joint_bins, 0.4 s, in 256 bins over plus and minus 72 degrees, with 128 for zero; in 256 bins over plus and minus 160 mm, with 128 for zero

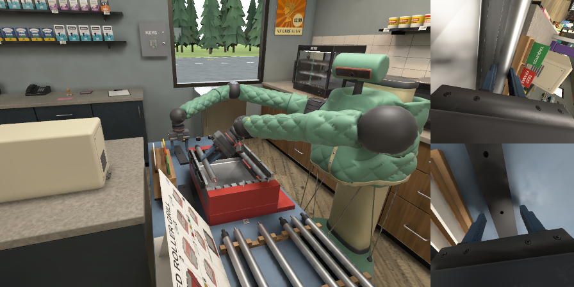R joints 102 47 -108 85 -81 81 -57, 891 -352 32, 0 1 -100, -100 -7 0, 70. L joints 115 34 -113 115 51 -68 3, 833 57 163, 78 0 -63, 63 0 78, 24. Torso joints 492. Base. Camera 1038 898 613, -26 -88 -40, -96 28 0

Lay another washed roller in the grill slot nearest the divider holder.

128 128 128 128 128 128 128 162 127 127 126 128 125 129 130 0 128 128 128 128
